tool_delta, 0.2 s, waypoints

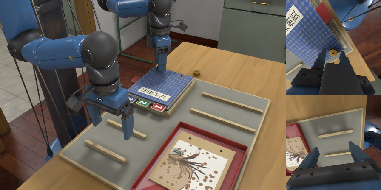R -98 466 490, 1 100 0, -85 1 53, 93. L 47 483 836, 0 100 0, -18 0 98, 44. Base. Camera 558, -2 60 80, 100 4 0

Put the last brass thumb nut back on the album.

R500500500500500500500 L482501486500500456500 B500500500
